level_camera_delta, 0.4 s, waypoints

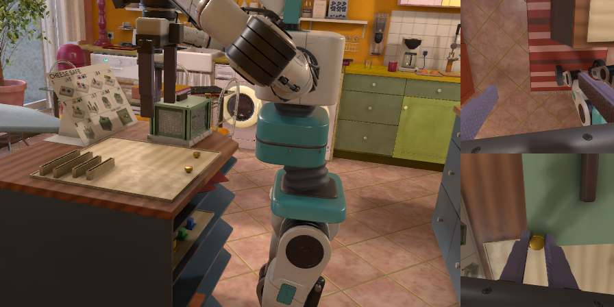R -272 325 1588, 0 100 0, 85 0 -52, 24. L -134 185 847, 0 100 0, 16 0 99, 128. Base. Camera 1356, 2 32 95, 100 -5 0

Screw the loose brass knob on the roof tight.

R500500500500529500490 B500500500
